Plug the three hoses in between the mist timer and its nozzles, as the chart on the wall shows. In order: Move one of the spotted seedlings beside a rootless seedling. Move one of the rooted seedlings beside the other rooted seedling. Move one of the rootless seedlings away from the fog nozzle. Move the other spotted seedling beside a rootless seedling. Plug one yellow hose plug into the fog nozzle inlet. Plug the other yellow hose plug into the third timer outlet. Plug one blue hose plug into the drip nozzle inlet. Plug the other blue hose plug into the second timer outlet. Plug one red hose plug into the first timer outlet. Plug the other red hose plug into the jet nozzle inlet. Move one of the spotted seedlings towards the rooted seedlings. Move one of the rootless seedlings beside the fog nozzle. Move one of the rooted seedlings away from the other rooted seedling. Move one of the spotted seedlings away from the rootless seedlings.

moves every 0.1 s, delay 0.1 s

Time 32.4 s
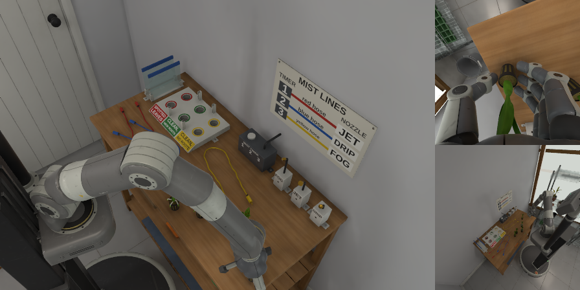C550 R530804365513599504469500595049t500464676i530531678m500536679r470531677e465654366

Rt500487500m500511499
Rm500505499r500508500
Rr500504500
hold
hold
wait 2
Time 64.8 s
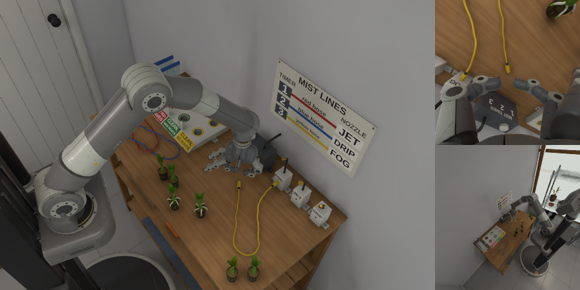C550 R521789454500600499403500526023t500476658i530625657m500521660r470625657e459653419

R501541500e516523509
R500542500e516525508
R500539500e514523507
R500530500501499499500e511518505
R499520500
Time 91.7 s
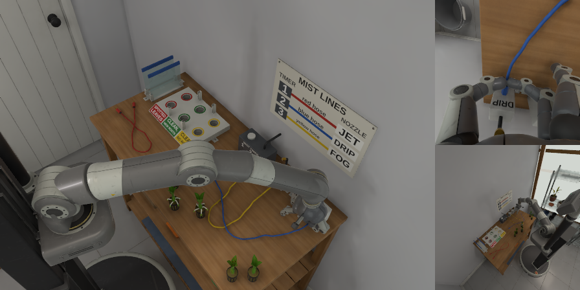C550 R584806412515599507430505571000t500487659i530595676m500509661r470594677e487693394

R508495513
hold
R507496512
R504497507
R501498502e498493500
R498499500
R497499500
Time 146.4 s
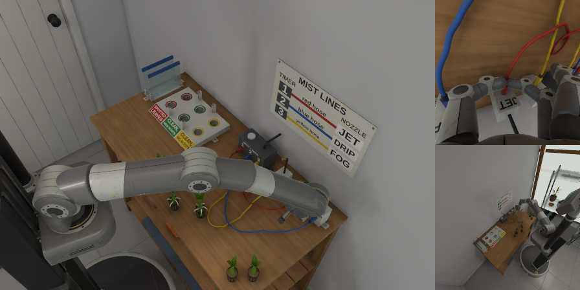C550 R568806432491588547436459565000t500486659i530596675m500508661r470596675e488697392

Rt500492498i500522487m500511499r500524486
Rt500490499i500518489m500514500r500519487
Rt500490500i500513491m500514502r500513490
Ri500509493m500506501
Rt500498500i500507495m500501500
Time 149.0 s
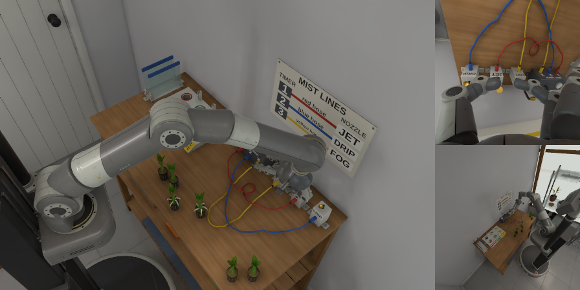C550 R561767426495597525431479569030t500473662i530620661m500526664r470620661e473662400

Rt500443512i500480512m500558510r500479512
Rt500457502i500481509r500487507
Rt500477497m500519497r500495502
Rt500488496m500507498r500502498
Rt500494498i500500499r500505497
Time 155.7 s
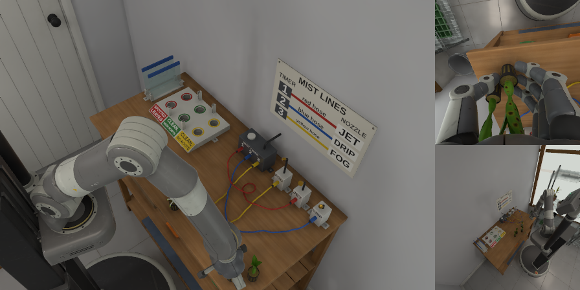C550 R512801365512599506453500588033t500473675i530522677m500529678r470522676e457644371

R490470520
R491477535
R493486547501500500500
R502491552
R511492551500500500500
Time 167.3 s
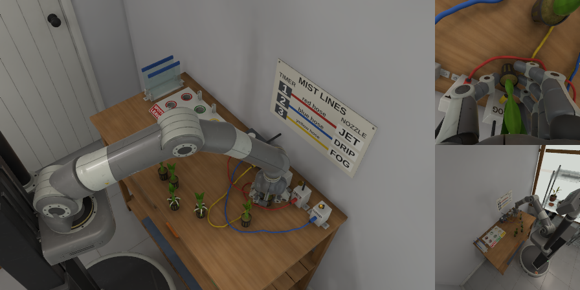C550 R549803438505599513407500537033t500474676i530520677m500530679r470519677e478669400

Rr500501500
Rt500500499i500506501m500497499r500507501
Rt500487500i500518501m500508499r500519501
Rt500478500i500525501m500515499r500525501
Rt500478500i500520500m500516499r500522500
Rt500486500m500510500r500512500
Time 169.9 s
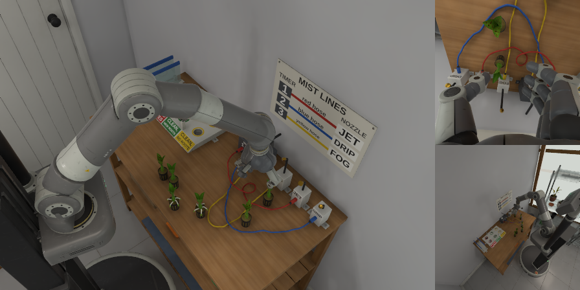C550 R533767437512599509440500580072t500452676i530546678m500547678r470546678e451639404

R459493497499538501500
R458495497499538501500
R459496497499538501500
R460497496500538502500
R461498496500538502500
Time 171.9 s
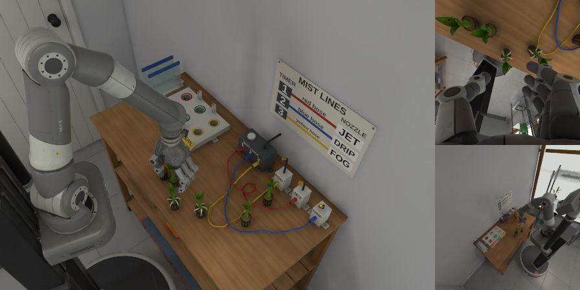C550 R459766434493599488585499447072t500452676i530546678m500547678r470546678e408622412

R498500500500503500500
hold
hold
hold
hold
R501510500500499500500
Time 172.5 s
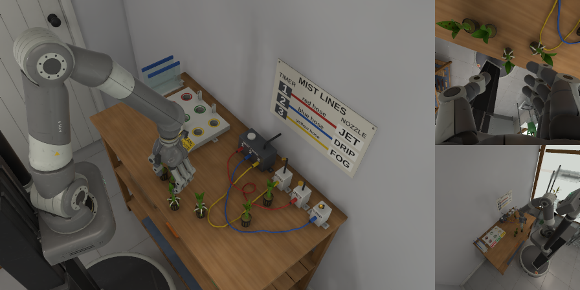C550 R459766434493599488584499445072t500452676i530546678m500547678r470546678e407622412

R503521500
R503530500500499501500
R502537500
R502541499500499500500
R501543499
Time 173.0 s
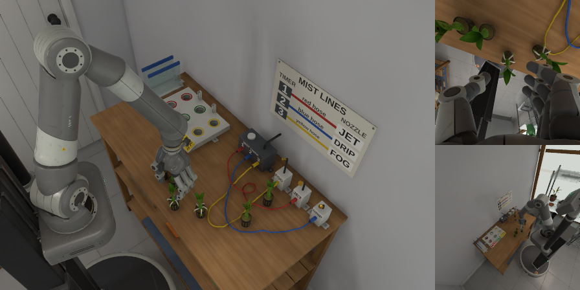C550 R460781434492599487585500447072t500452676i530546678m500547678r470546678e418630427

R500542500501500499500
R500538500
R500530499
R500522499
R500511500
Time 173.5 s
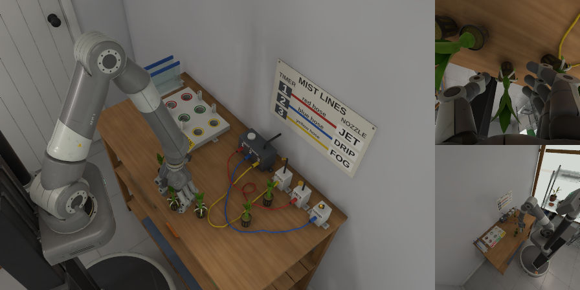C550 R460802434492599487585500447072t500452676i530546678m500547678r470546678e431642438

hold
hold
hold
R500500500
Rt500508500i500492500m500492500r500492500
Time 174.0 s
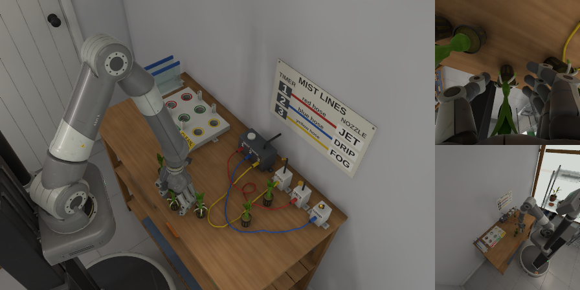C550 R460804434492599488585500447072t500452676i530546678m500547678r470546678e431642438

Rt500512500i500488500m500488500r500488500
Rt500512500i500488500m500488500r500488500
Rt500512500i500488500m500488500r500488500
Rt500512500i500488500m500488500r500488500
Rt500505500i500497500m500497500r500497500
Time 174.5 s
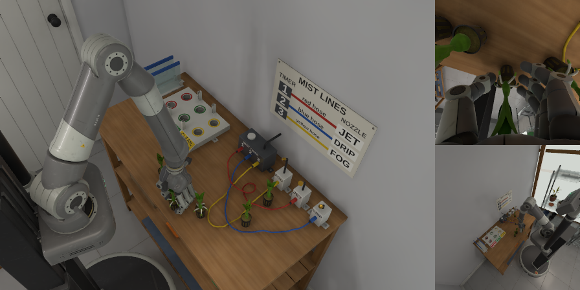C550 R460804434493599488585500447040t500467676i530529678m500530678r470530678e431642438

Rt500504499i500498500m500498500r500498500
Rt500507498i500497499m500496499r500497499
Rt500505498i500497499m500496499r500497499
Rt500503500
Rt500502500
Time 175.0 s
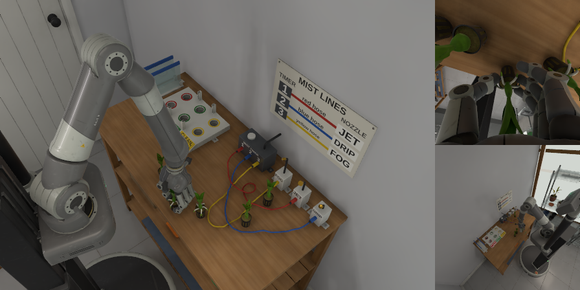C550 R460804434493599488585500447034t500472675i530526677m500529678r470526677e431642438

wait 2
Rt500503499m500496499
Rr500499500
Ri500499500
Rt500503499
hold
Rm500495499
R500493500t500504499
R500482500500499500500
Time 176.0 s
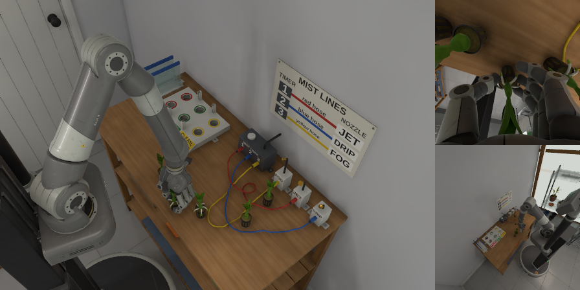C550 R460803434492599488585500447034t500472675i530525677m500529678r470525677e430641437

R499468500500497500500r500499500
R497456500500494500500i500499500
R496450500500488500500t500505499m500494499
R496448501500480500500t500506499i500498500r500499500
R498455503500474500500m500493498
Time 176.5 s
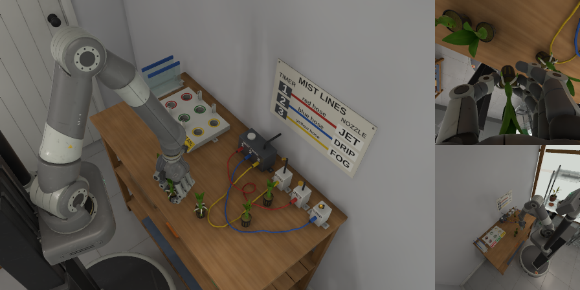C550 R459782434495599488592500460033t500472675i530524677m500529679r470524677e413627421

R501467507500471500500i500498500m500492498r500498500
R507478512499469501500t500506499m500491498
R515484517498469501500t500506498r500498500
R521490522498469500500i500499500
R526495527499469500500
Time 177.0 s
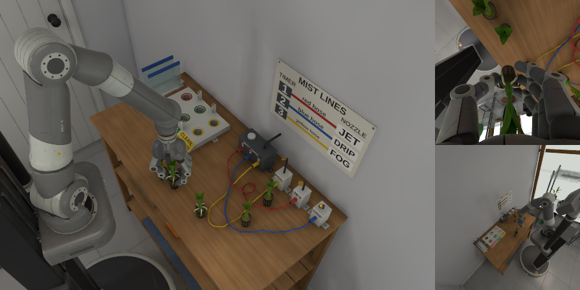C550 R462767439501599487599500510033t500473676i530522677m500529679r470522677e408623413

R528502531499469500500
R528510533499469499500
R524519533499469499500
R517526533500469499500
R512535531501470500500
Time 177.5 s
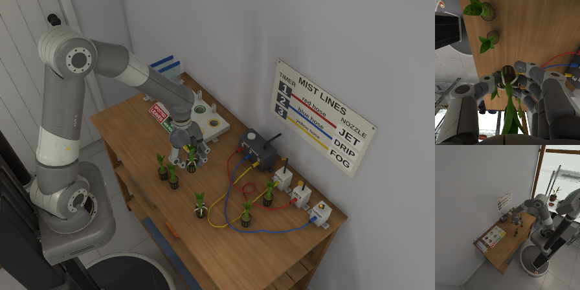C550 R476770456509599487576501565033t500474675i530521677m500529679r470521677e417629425

R508545528502472500500
R504550522502478500500
R501549515502485500500m500490498
R500541509502491500500
R499531503501496500500
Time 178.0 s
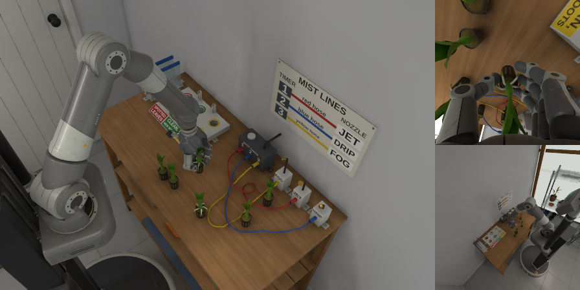C550 R480797471512599494537501593033t500474675i530521677m500529679r470521677e432646442

R499519501
R499507500
R499501499501500499500
R500500499
hold
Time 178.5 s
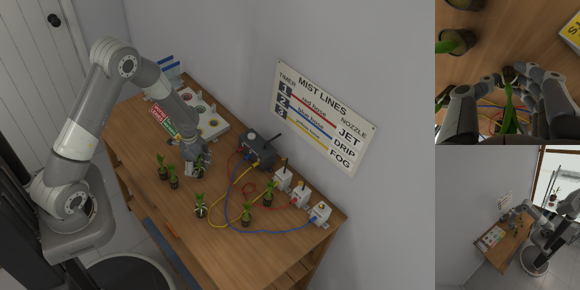C550 R480804471513599495535500594033t500473675i530521677m500529679r470521677e434649444

Rt500503500m500495499
Rt500500501m500499500
Rt500499500i500502500m500501500r500502500
Rt500498499i500503500m500503500r500503500
Rt500496499i500505500m500504500r500505500
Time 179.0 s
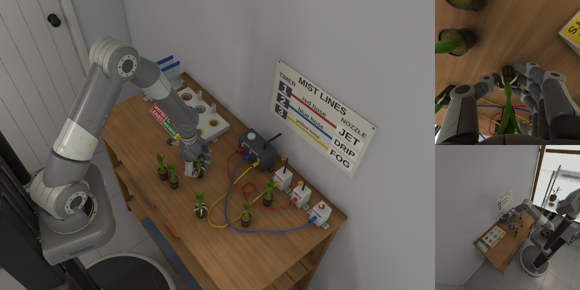C550 R480804471513599495535500594035t500472676i530522677m500530679r470522677e434649444

Rt500491499i500510500m500507499r500510500
Rt500484500i500518501m500514499r500518501
Rt500483501i500519501m500514499r500519501
Ri500514501m500509500r500514501
Rt500493500m500504500
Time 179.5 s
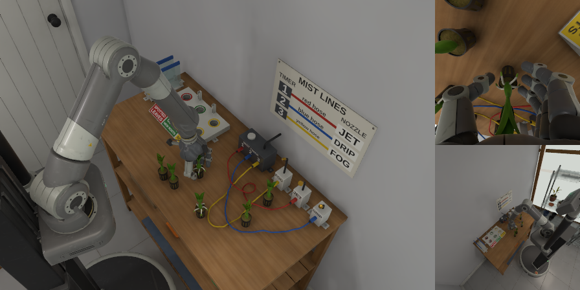C550 R480804471513599495535500594066t500456676i530541678m500545678r470541678e434649444

Ri500503500m500501500r500503500
hold
hold
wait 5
R500493500
R500479500
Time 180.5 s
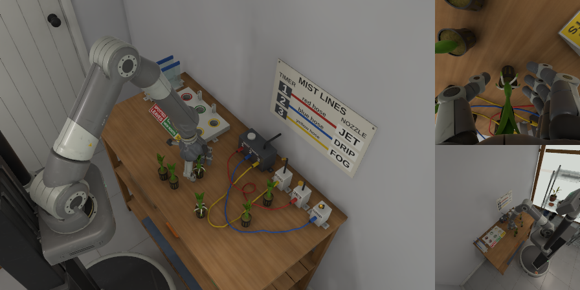C550 R480802472513599495535500594072t500451676i530546678m500547678r470546678e433648444

R500464500
R500453499e481473477
R500447499e478472474
R500445500e478474472
R489454499
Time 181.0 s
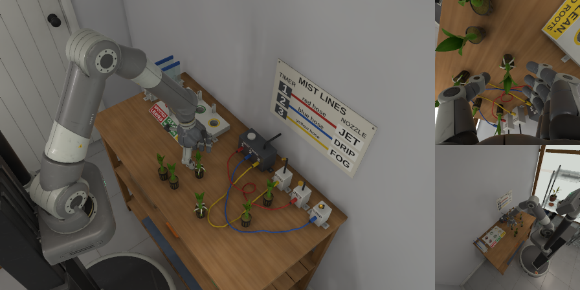C550 R480780471514599495535499594072t500451676i530546678m500547678r470546678e425636434

R468470496
R452482494
R448486494499501500500
R452490495
R459496497
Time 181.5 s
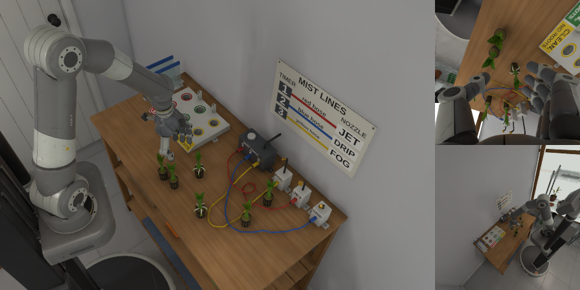C550 R457765469514599495536499593072t500451676i530546678m500547678r470546678e408624418

R466501499
R474502501500501501500
R483502501
hold
hold
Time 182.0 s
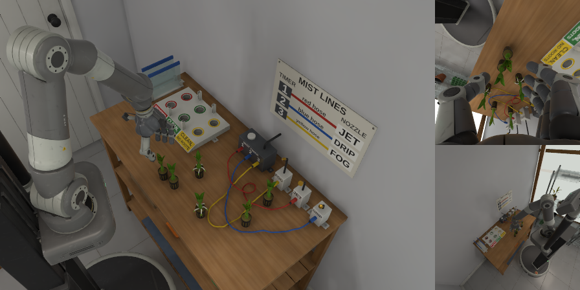C550 R445766468513599495537500593072t500451676i530546678m500547678r470546678e404623415

hold
R500500500
hold
hold
R500510501
R499521501
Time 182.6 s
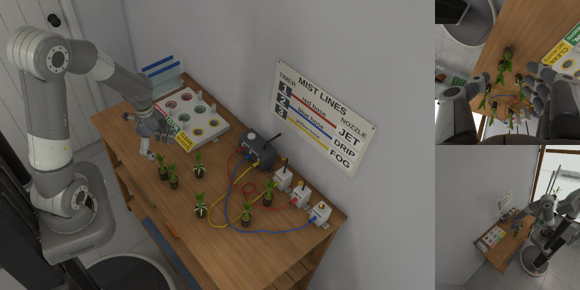C550 R445768469513599495537500593072t500451676i530546678m500547678r470546678e404623417

R499531501
R499537501
R499542500500500500500
R500543500
R500542500
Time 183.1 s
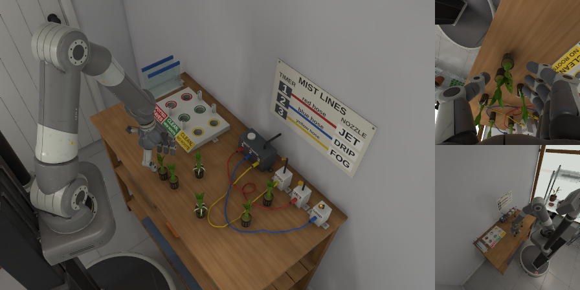C550 R444789469513599494537501593072t500451676i530546678m500547678r470546678e410633435

R500538500
R500530499
R500522499
R500512499
hold
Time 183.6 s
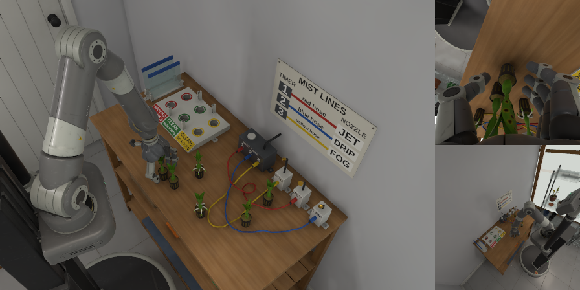C550 R444804469513599494537501593072t500451676i530546678m500547678r470546678e414642447

hold
hold
Rt500504500i500496500m500496500r500496500
Rt500512500i500488500m500488500r500488500
Rt500512500i500488500m500488500r500488500
Rt500512500i500488500m500487500r500488500
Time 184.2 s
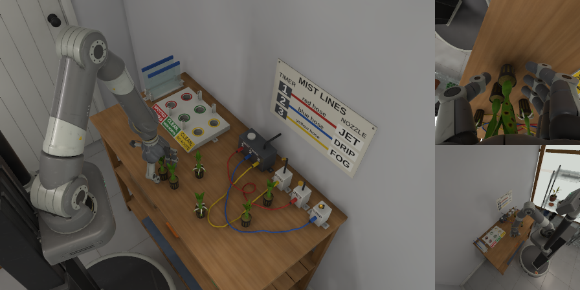C550 R444804469513599495537500593059t500457676i530539678m500540679r470539678e414642447

Rt500512500i500487500m500487500r500487500
Rt500512500i500488500m500488500r500488500
Rt500506500i500494500m500494500r500494500
Rt500500499i500499499m500498499r500499499
Rt500503499i500500499m500496498r500500499
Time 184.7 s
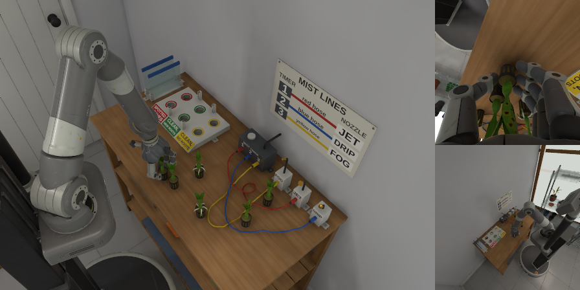C550 R444803469513599495537500593035t500469676i530524678m500528679r470524678e414642447

Rt500506498i500498499m500495498r500498499
Rt500508498m500495498
hold
Ri500498499m500493498r500498499
Ri500498500m500491499
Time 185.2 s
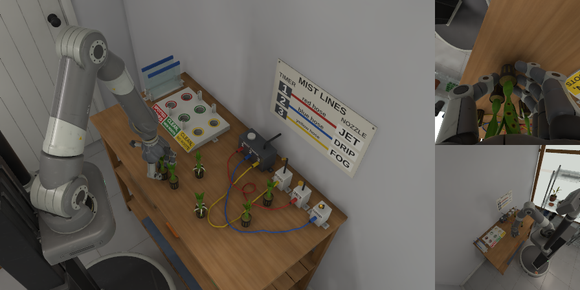C550 R444804469513599495537500593034t500472675i530523677m500528678r470523677e414642447

Rm500491498
Rr500499500
hold
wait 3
R499498500
R499488502500499500500
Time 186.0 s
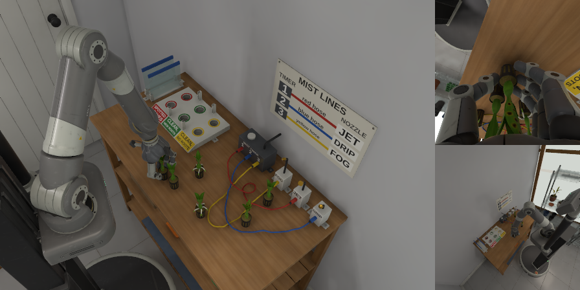C550 R444803469513599495537500593034t500472675i530521677m500528679r470521677e414642447

R497478506500497500500
R491473518500492500500
R485474533499485499500
R479483546499478499500
R476494553500474499500e488507512
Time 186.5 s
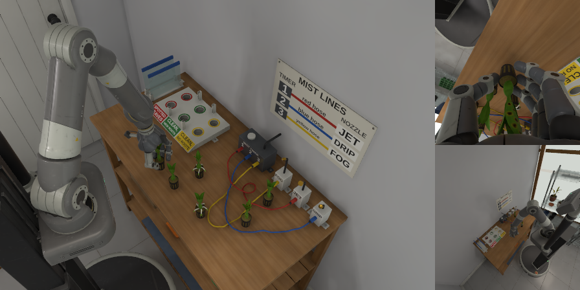C550 R440793477514599496525500597034t500472675i530521677m500528679r470521677e409636441

R476499554500473500500e493511516
R475498555500472501500e500511515
R476497554500473502500e503513515
R478500552500475501500e504515517
R482515541501481501500e504521523
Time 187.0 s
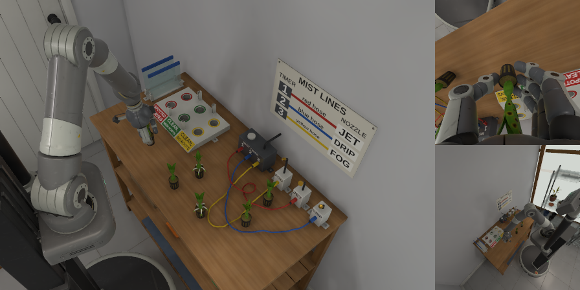C550 R425790510513599503469501595034t500472675i530521677m500528679r470521677e407643450

R487530528501487501500
R493532514501493500500
R498525504
R500513499
hold
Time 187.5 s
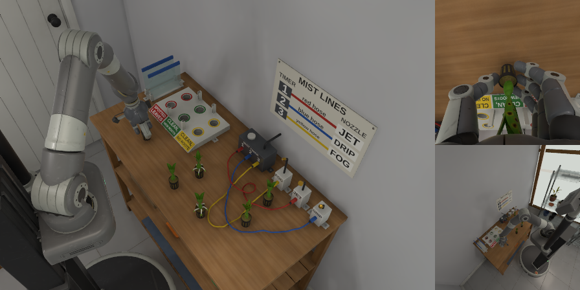C550 R420804521513599505453501588034t500471675i530521677m500528679r470521677e407654461

hold
hold
Rt500503499m500495499
Rt500501500m500499500
Rt500498500i500502500m500501500r500502500
Rt500497500i500503500m500503500r500503500
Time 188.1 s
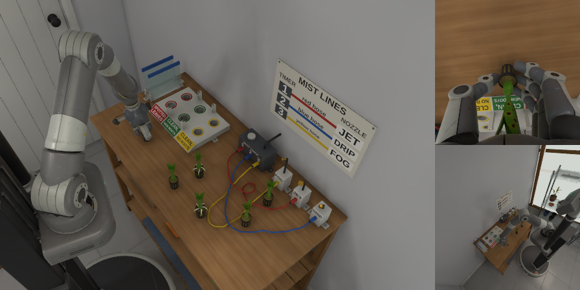C550 R420804520512599506453500588036t500470675i530521677m500529679r470521677e407654460

Rt500496500i500505500m500504500r500505500
Rt500492500i500512500m500507499r500511500
Rt500484500i500519500m500514499r500519501
R500500500t500485500i500519500m500514499r500519501
Rm500510500
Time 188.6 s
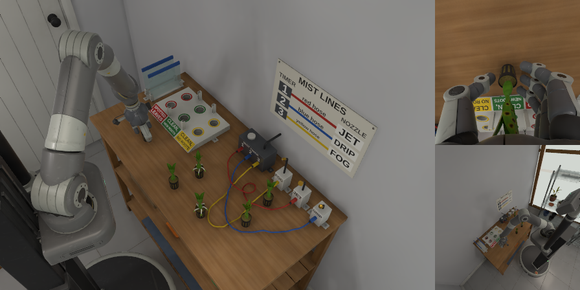C550 R420804520512599506453500588062t500457676i530540678m500542678r470539678e407654461

Rr500507500
hold
Ri500502501
hold
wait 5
R500492500
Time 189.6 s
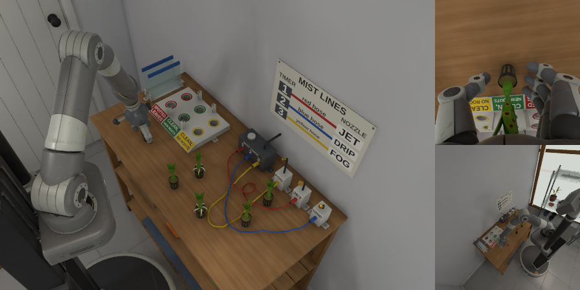C550 R420804521512599506453500588071t500452676i530547678m500546678r470546678e407654461

R500478500
R500464500
R501453500
R501447500
R500445500
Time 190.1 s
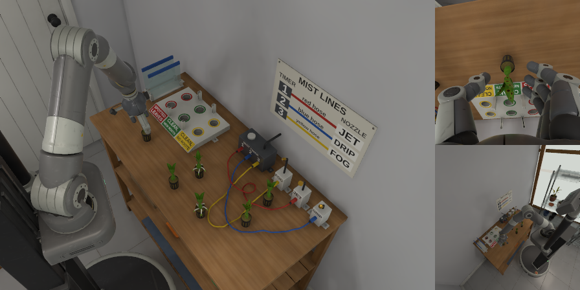C550 R421783521513599507453500588071t500452676i530547678m500546678r470546678e407642449

R498447498498500502500
R496453496497500505500
R494458495496500506500
R493460495496500506500
R493465495497500506500
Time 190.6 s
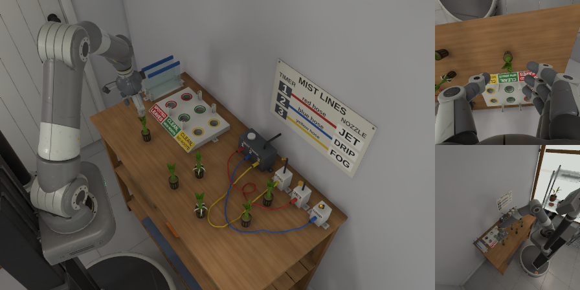C550 R418757518505600503452500588072t500452676i530547678m500546678r470546678e408632435

R494475495497500505500
R496486497497500504500
R498495499
hold
hold
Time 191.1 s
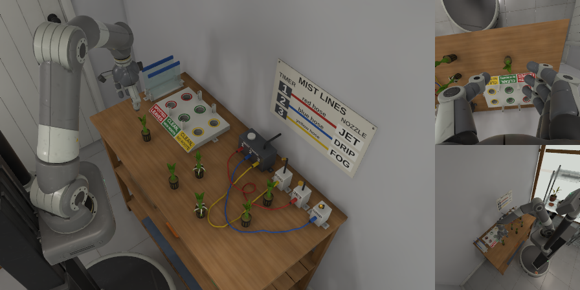C550 R416750517500600500452500588072t500452676i530547678m500546678r470546678e408631432

hold
hold
hold
hold
hold
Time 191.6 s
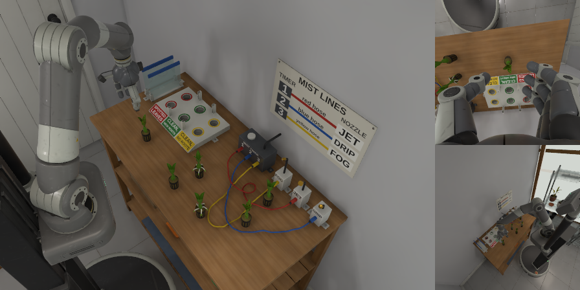C550 R416750517500600500453500588072t500452676i530547678m500546678r470546678e408631432

hold
hold
hold
hold
hold
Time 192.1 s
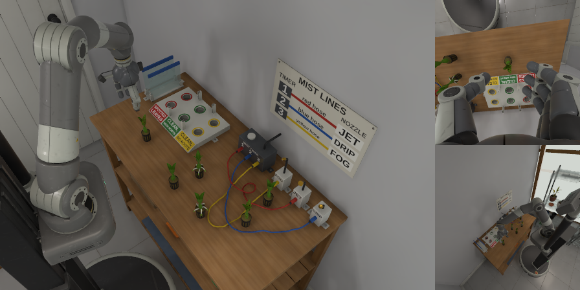C550 R416750517500600500453500588072t500452676i530547678m500546678r470546678e408631432

done
